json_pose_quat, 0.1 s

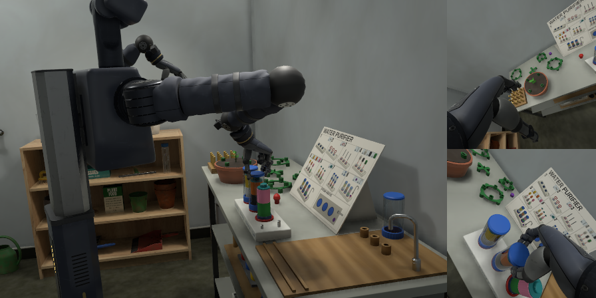R 465 -111 158, -1 1 -100, 100 9 -1, 49, tips 14 14 124, 24 79 125, 6 78 125, -10 43 56, -22 42 51. L 403 377 428, 0 0 -100, -98 18 0, 96, tips 15 12 123, 21 -106 124, 4 -106 125, -13 -107 122, -28 -104 102. Base. Camera -261 -1140 502, 50 85 -20, 86 -51 -5
{"right": {"position": [0.465, -0.111, 0.158], "rotation": [0.006, -0.675, -0.738, -0.001], "gripper": 0.049, "thumb": [0.014, 0.014, 0.124], "index": [0.024, 0.079, 0.125], "middle": [0.006, 0.078, 0.125], "ring": [-0.010, 0.043, 0.056], "little": [-0.022, 0.042, 0.051]}, "left": {"position": [0.403, 0.377, 0.428], "rotation": [0.002, -0.641, 0.767, 0.001], "gripper": 0.096, "thumb": [0.015, 0.012, 0.123], "index": [0.021, -0.106, 0.124], "middle": [0.004, -0.106, 0.125], "ring": [-0.013, -0.107, 0.122], "little": [-0.028, -0.104, 0.102]}, "base": [0.000, 0.000, 0.000]}

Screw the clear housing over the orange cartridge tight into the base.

{"right": {"position": [0.465, -0.109, 0.158], "rotation": [0.002, -0.774, -0.634, 0.001], "gripper": 0.034, "thumb": [0.018, 0.033, 0.121], "index": [0.023, 0.070, 0.124], "middle": [0.006, 0.070, 0.123], "ring": [-0.010, 0.042, 0.056], "little": [-0.021, 0.041, 0.052]}, "left": {"position": [0.403, 0.378, 0.427], "rotation": [0.001, -0.641, 0.767, 0.001]}}
